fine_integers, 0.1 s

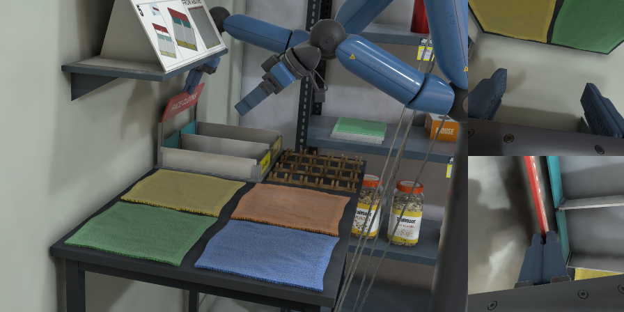R 693 -185 1023, 35 2 -94, -94 -1 -35, 4. L 403 250 1098, 71 0 -70, 1 100 1, 94. Base. Camera 83 1574 1395, 24 -92 -30, -96 -27 6
69275,-18529,102273,-20282,20052,-3429,445,40265,24964,109768,87,23527,43,9400,0,0,0

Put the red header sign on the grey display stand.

69362,-18424,101887,-20353,20178,-3527,503,40343,25000,109740,85,23538,38,9400,3,-18,1
